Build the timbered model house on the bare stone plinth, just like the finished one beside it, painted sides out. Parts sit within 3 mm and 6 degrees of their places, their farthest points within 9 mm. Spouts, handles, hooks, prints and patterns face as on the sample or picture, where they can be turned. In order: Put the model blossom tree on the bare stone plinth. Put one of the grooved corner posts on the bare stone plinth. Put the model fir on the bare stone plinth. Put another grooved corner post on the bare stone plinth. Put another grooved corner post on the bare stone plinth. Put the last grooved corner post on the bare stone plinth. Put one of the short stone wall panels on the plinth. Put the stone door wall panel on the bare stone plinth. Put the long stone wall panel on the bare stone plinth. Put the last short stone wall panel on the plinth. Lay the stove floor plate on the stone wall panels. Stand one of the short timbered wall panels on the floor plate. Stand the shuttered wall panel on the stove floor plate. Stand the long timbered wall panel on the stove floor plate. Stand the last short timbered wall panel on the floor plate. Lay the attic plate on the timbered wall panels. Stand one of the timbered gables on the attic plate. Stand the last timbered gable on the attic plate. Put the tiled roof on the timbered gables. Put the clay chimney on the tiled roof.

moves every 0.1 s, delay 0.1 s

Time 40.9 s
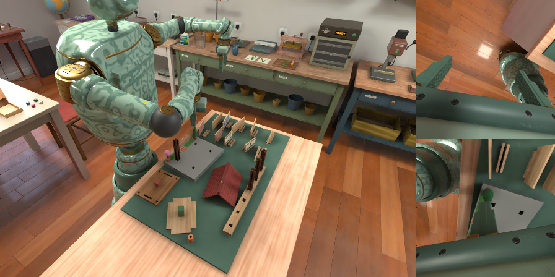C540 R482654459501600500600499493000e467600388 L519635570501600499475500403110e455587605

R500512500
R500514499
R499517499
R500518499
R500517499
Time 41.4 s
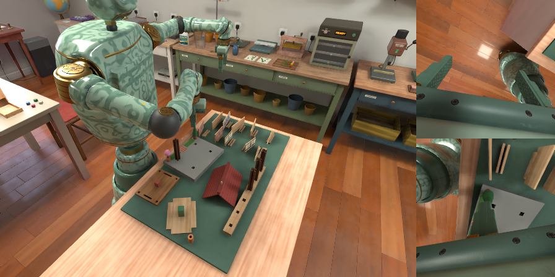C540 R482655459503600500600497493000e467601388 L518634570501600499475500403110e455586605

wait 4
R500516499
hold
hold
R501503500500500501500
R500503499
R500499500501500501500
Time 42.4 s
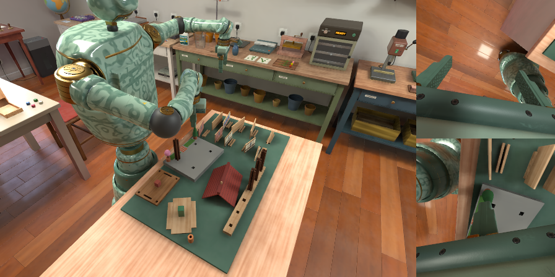C540 R483655459502600499600498493000e467600388 L519635570501600499475500403110e455587606

R498493499501500501526
R499485500
R502480498500499500500
R508477490498495500500 L500500500
R514477480497490501510
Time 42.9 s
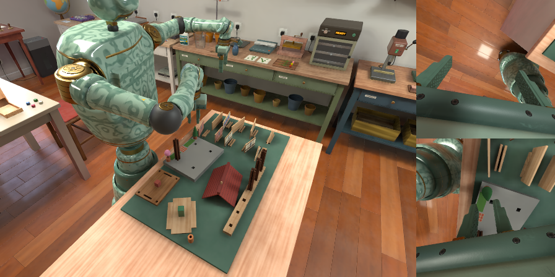C540 R483649458501600500600499494026e467596387 L519635570501600499475500403110e455587606

R522484469497485501500e494493485
R529492460496481500500e491503482
R532496456495480499500e490506482
R532497456495479499500e490507484
R532498456495479498500e491508486
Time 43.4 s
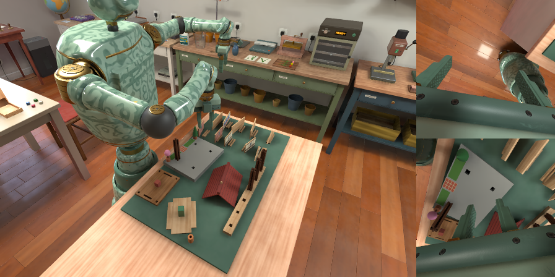C540 R496642441502600493597499522036e464593379 L519634570501600499475500403110e455587605

R532498457495479498500e491510488
R533497457495479497500
R533498457495479496500
R533498457495479496500
R534497457495479496500
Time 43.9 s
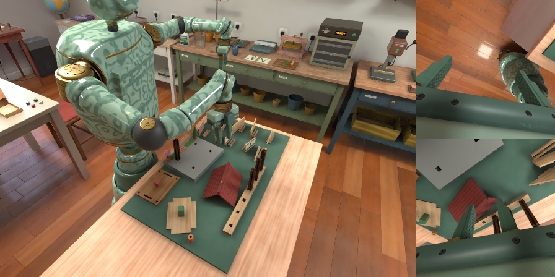C540 R516640414511598486578500562036e459598372 L519635570501600499475500403110e455587605

R534497458496479495500
R533498458497479495500
R532500459497480494500
R530502463497482494500
R522506473498486496500
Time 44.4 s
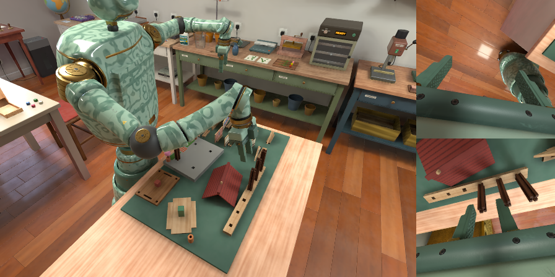C540 R533640392523596487549500587036e456605371 L519635570501600499475500403110e455587605

R513508485498492497500
R507506493499496498500
hold
R500500501500500499500
hold
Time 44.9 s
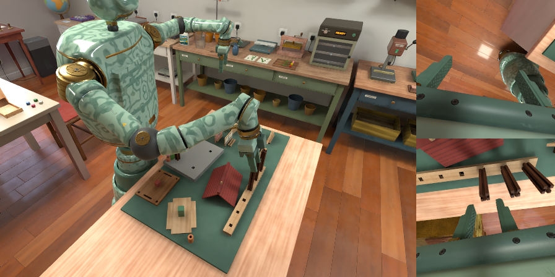C540 R539642385527595488539500592036e456606371 L519635570501600499475500403110e455587605

R499501500
R499506500499500499500
R498512501499500498500
R498516501
R499517500500501499500
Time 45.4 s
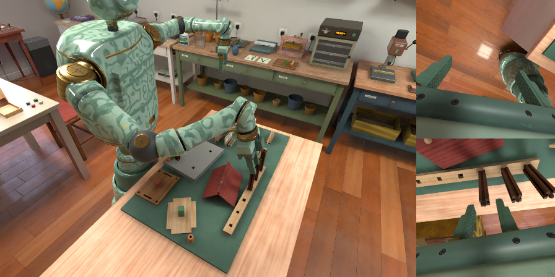C540 R538646386529595487539501592036e455609371 L519635570501600499475500403110e455587605

R500516500
R499514501
R499508500
hold
hold
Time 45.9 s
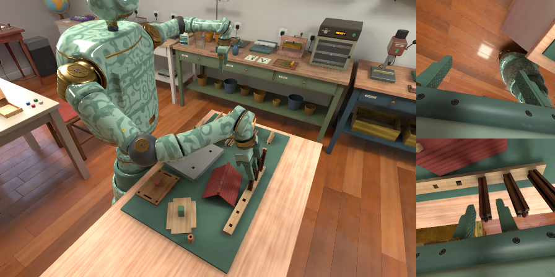C540 R538653386530595487540500592036e453612371 L519635570501600499475500403110e455587605

R500500500500500500464
hold
hold
R499499500
R499498500
R499491500
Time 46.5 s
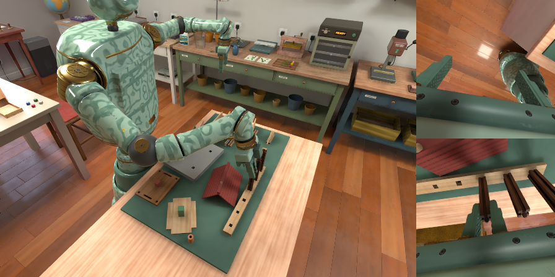C540 R538653386530595487540500592016e453612371 L519635570501600499475500403110e455587605

R499481500
R499471500
R498465503
R488466514500501500500
R477470526500502500500
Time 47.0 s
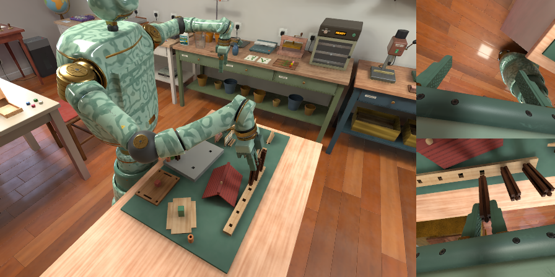C540 R538644386530594487540500592016e455607370 L519635570501600499475500403110e455587605

R470480534500503501500
R467490539500504501500
R466495541500504501500
R465496541501504501500
R464496541501504501500
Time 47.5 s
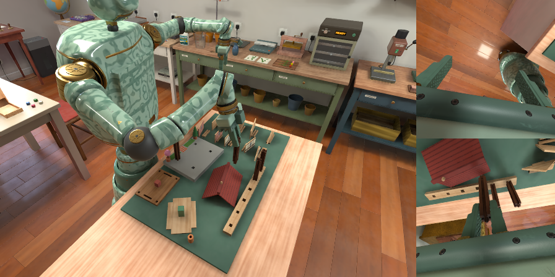C540 R522632405530594485545500589016e454602367 L519635570501600499475500403110e455587605

R464496541500504501500
R465496541500504501500
R465496541501504501500e514480515
R465496540501504501500e515479518
R464496541500504501500e517476523
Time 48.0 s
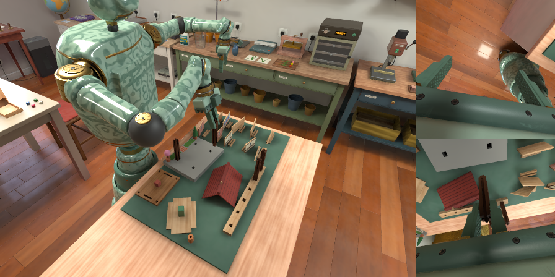C540 R503630427529594483551500586016e459592371 L519635570501600499475500403110e455587605

R466500539500504501500
R470505536501503501500
R477513527501502501500
R484520518
R492525509500501500500
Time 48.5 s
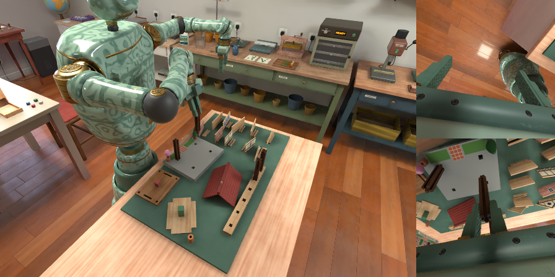C540 R487632446527594482556500583016e467583384 L519635570501600499475500403110e455587605

R496528503e500526503
R498526501
R499521500
R500511500
hold
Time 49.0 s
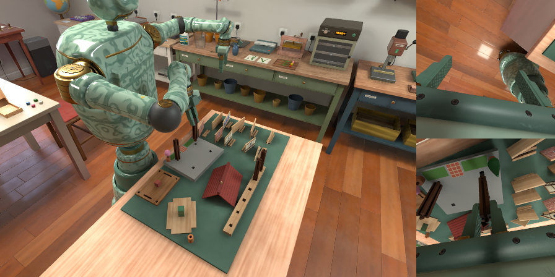C540 R485646448527595481557500582016e467594386 L519635570501600499475500403110e455586605

hold
hold
R499501499
R499503499501500500500
R499504499
R500504499
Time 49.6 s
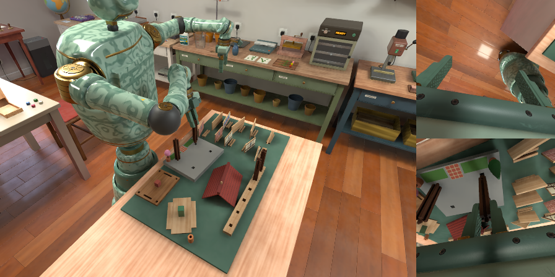C540 R484647448527595482557499582016e467596386 L519635570501600499475500403110e455586605

R499505499
R499505500
R499505500
R500505500
R500505500
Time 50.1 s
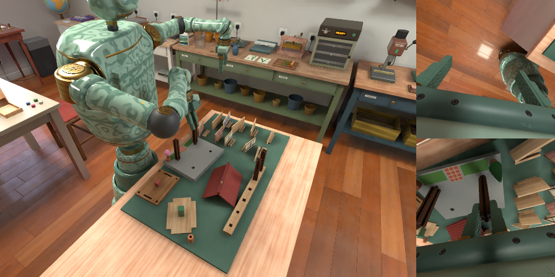C540 R484650448527595482557499582016e466599385 L519635570501600499475500403110e455586605

R500505500
R500506500
R500507500
R499506500
hold
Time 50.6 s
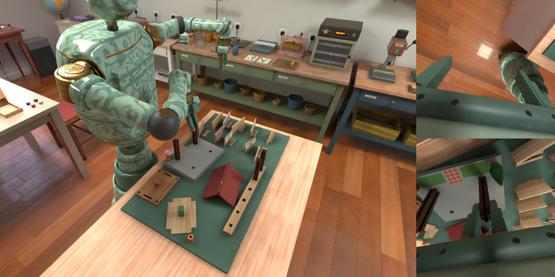C540 R485652448527595482557499582016e466601385 L519635570501600499475500403110e455586605

hold
R500505500
R500506500
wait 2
R500503500
R500501500501500501520
R500500500
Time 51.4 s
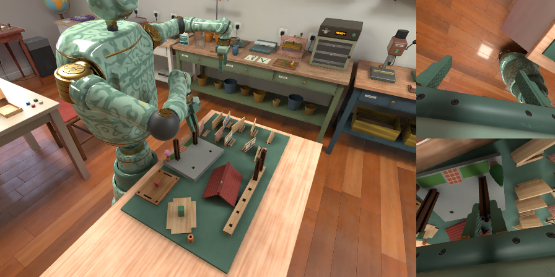C540 R484652448527595482557499582016e466601386 L519635570501600499475500403110e455587605

hold
hold
R499498500
R499490500
R501480498e503485499
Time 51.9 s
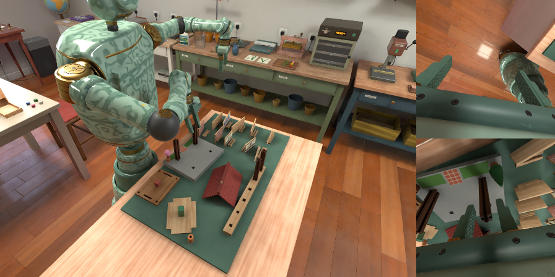C540 R484652448526595483557499582036e466601385 L519635570501600499475500403110e455586605

R508471494500499500500e501481494
R516469487500498500500e497482488
R527478477500497500500e492494482
R536490469500496500500e487510478
R541497466500496500500e487517482
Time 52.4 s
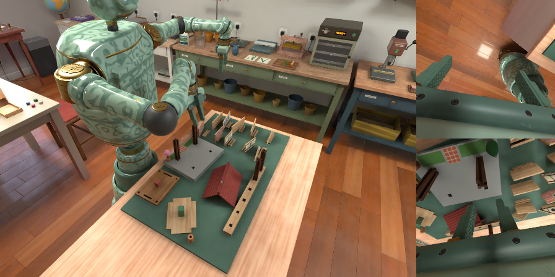C540 R492639442527595484555499584036e465593380 L519635570501600499475500403110e455587605

R541499465499496500500e488518487
R541500466499495499500
R541500466500495499500
R541500466500495499500
R542500465499496499500
